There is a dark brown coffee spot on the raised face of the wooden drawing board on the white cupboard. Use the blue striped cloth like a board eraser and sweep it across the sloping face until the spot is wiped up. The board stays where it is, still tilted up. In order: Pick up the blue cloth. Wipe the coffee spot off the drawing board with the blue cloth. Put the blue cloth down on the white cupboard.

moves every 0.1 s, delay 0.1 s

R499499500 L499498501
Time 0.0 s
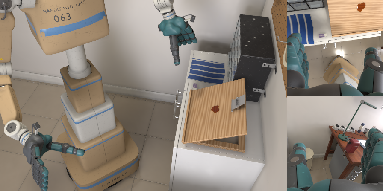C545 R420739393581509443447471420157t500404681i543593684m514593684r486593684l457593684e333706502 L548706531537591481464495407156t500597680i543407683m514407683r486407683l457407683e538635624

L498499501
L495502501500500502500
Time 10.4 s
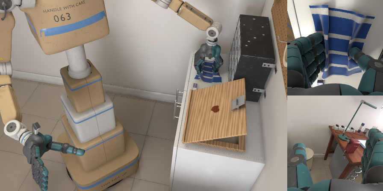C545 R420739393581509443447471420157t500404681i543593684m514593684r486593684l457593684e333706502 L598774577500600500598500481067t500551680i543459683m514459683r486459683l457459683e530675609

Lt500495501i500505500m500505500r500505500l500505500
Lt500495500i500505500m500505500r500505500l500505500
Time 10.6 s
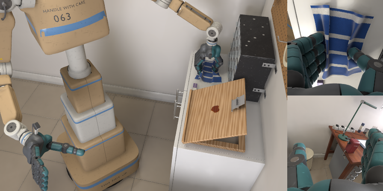C545 R420739393581509443447471420157t500404681i543593684m514593684r486593684l457593684e333706502 L598774577500600500598500481062t500549680i543461683m514461683r486461683l457461683e530675609

Lt500495500i500505500m500505500r500505500l500505500
Lt500495500i500505500m500505500r500505500l500505500
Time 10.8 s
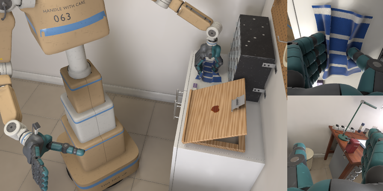C545 R420739393581509443447471420157t500404681i543593684m514593684r486593684l457593684e333706502 L598774577501600500598499481058t500548680i543464683m514464683r486464683l457464683e530675610

Lt500495500i500505500m500505500r500505500l500505500
Lt500495500i500505500m500505500r500505500l500505500
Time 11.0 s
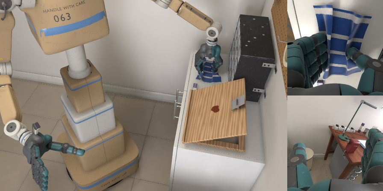C545 R420739393581509443447471420157t500404681i543593684m514593684r486593684l457593684e333706502 L598774577501600500598499481054t500546680i543467683m514467683r486467683l457467683e530675610

Lt500495500i500505500m500505500r500505500l500505500
Lt500495500i500505500m500505500r500505500l500505500
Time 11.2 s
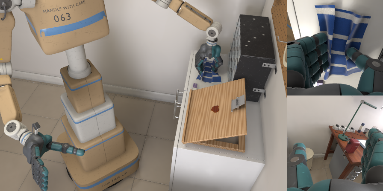C545 R420739393581509443447471420157t500404681i543593684m514593684r486593684l457593684e333706502 L598774577501600500598499481049t500544680i543470683m514470683r486470683l457470683e530675610

Li500504500m500504500r500504500l500504500
Lt500495500i500504500m500504500r500504500l500504500
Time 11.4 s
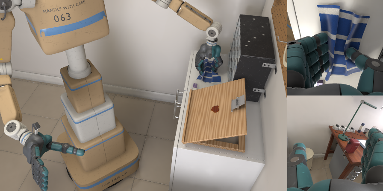C545 R420739393581509443447471420157t500404681i543593684m514593684r486593684l457593684e333706502 L599774577501600499598499481045t500543680i543472683m514472683r486472683l457472683e530675610

Li500504500m500504500r500504500l500504500
Lt500495500i500504500m500504500r500504500l500504500
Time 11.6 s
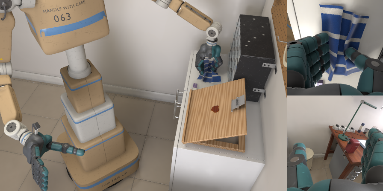C545 R420739393581509443447471420157t500404681i543593684m514593684r486593684l457593684e333706502 L599774577501600499598499481041t500541680i543475683m514475683r486475683l457475683e530675610

Li500504500m500504500r500504500l500504500
Lt500495500i500504500m500504500r500504500l500504500
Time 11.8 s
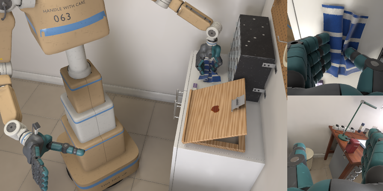C545 R420739393581509443447471420157t500404681i543593684m514593684r486593684l457593684e333706502 L599774577501600499598499481037t500540680i543477683m514477683r486477683l457477683e529675610

Li500504500m500504500r500504500l500504500
Lt500496500i500504500m500504500r500504500l500504500
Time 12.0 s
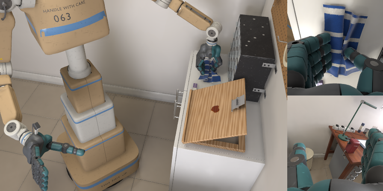C545 R420739393581509443447471420157t500404681i543593684m514593684r486593684l457593684e333706502 L599774577501600499598499481033t500538680i543479683m514479683r486479683l457479683e529675610

Lt500496501i500504501m500504501r500504501l500504501
Lt500496501
